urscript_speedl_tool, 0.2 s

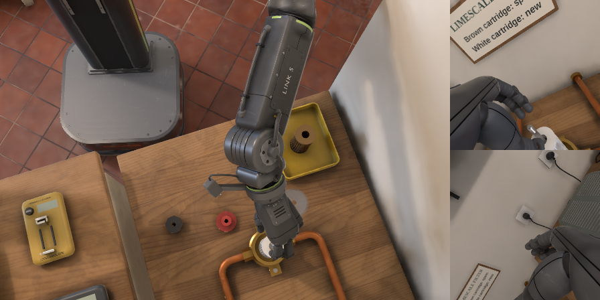R -362 516 145, 93 3 -35, -34 35 -87, 81, tips 13 -10 103, 18 89 104, 3 90 105, -11 90 102, -24 88 86. L 75 781 38, -4 97 -24, -54 18 82, 34, tips 13 -16 105, 20 -62 105, 5 -62 105, -8 -34 55, -18 -33 50. Base. Camera 960, 0 97 25, 100 0 0

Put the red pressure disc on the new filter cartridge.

speedl(in_tool([0.000, -0.002, -0.001, 0.00, 0.00, 0.00]), a=5) # right
rq_move(0) # right
set_thumb([0.000, 0.000, 0.000]) # right
set_index([0.000, 0.000, 0.000]) # right
set_middle([0.000, 0.000, 0.000]) # right
set_ring([0.000, 0.000, 0.000]) # right
set_little([0.000, 0.000, 0.000]) # right
speedl(in_tool([0.061, 0.158, 0.096, -0.34, -0.23, 0.35]), a=5) # left
rq_move(155) # left
set_thumb([0.000, -0.007, 0.000]) # left
set_index([-0.001, 0.005, 0.000]) # left
set_middle([0.000, 0.007, 0.000]) # left
set_ring([0.000, 0.000, 0.000]) # left
set_little([0.000, 0.000, 0.000]) # left
set_base([0.000, 0.000, 0.00])
